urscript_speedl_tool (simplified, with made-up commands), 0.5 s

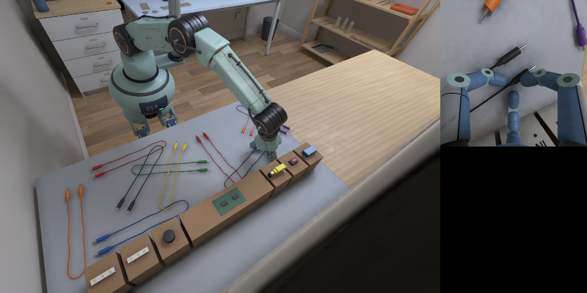R 227 631 502, 23 93 28, 97 -18 -17, 23, tips 0 -20 133, 17 10 133, -17 10 132. Base. Camera 636, 5 78 63, 100 -6 0

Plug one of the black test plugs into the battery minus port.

speedl(in_tool([0.001, 0.001, 0.005, 0.00, 0.00, 0.00]), a=5)
rq_move(213)
set_thumb([0.000, 0.000, 0.000])
set_index([0.000, 0.000, 0.000])
set_middle([0.000, 0.000, 0.000])
set_base([0.000, 0.000, 0.000])
